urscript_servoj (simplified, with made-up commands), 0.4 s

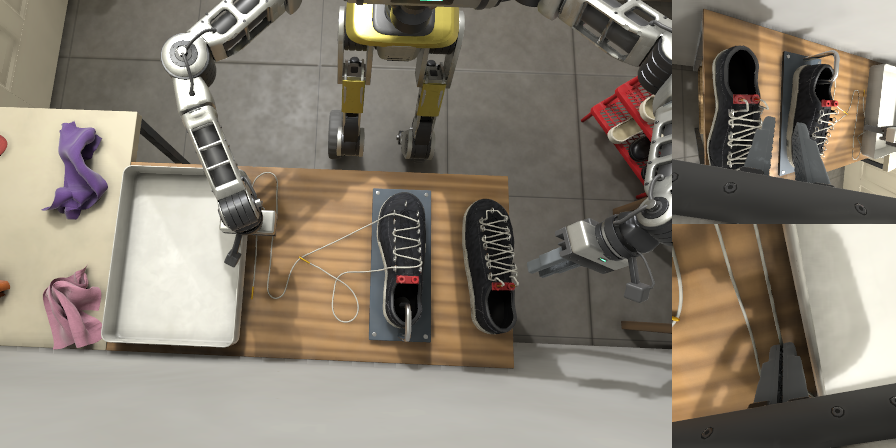R joints 90 48 -99 74 -90 82 27, 532 -330 888, 1 -4 -100, 0 -100 4, 1. L joints 109 41 -99 61 -56 73 13, 609 223 1099, 29 -50 -82, -17 -87 47, 20. Torso joints 386. Base. Camera 687 -129 1866, -18 -2 -98, -5 100 -1
right: servoj([1.5723, 0.8315, -1.7218, 1.2874, -1.5643, 1.4364, 0.4626])
right: rq_move(252)
left: servoj([1.9056, 0.7192, -1.7311, 1.0645, -0.9808, 1.2734, 0.2225])
left: rq_move(209)
set_torso([0.386])
set_base([0.000, 0.000, 0.0000])

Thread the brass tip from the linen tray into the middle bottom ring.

right: servoj([1.5674, 1.0448, -1.7177, 1.6312, -1.5854, 1.4223, 0.5867])
right: rq_move(255)
left: servoj([1.9059, 0.7193, -1.7316, 1.0655, -0.9816, 1.2728, 0.2236])
set_base([0.000, 0.000, 0.0001])
